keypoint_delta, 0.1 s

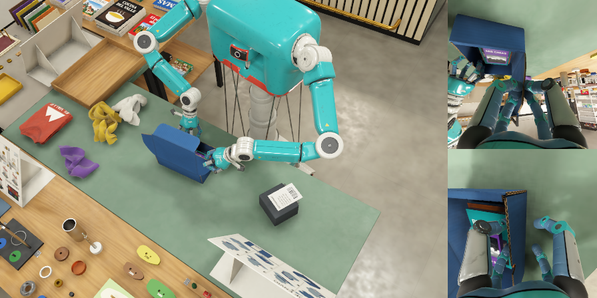R -282 1456 1071, -18 94 -29, 94 25 23, 53, tips 0 -34 123, 33 0 123, 0 33 123, -33 0 123. L -177 1336 851, -72 68 17, 29 51 -81, 5, tips 0 10 120, 6 0 119, 0 -8 121, -8 0 120. Base. Camera 1501, -7 82 57, 100 8 0

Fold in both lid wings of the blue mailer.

R500500499504500502495498500i500500500m500500500r500500500 L501503500499498502501503494t500485490i477499481m500526480r528499475 B500500500
